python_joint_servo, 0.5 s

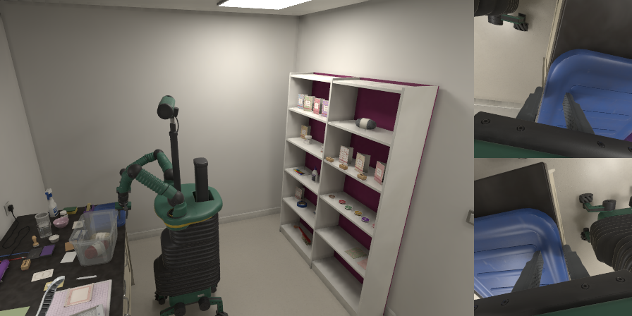R joints 82 72 70 104 -57 56 -87, 453 -357 32, 12 33 -94, -99 -4 -14, 38. L joints -15 46 30 104 -34 18 -24, 443 -156 32, 14 -32 -94, 99 5 13, 38. Torso joints 710. Base. Camera 167 1902 1210, -27 -90 -35, -96 29 1
right.servo_j([1.436, 1.265, 1.225, 1.824, -0.993, 0.983, -1.516])
right.gripper.move(0.038)
left.servo_j([-0.257, 0.811, 0.522, 1.819, -0.602, 0.320, -0.421])
left.gripper.move(0.038)
torso.move(0.710)
base.move(0.000, 0.000, 0.000)

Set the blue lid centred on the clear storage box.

right.servo_j([1.437, 1.267, 1.225, 1.821, -0.991, 0.987, -1.523])
right.gripper.move(0.033)
left.servo_j([-0.257, 0.813, 0.522, 1.819, -0.602, 0.321, -0.422])
left.gripper.move(0.031)
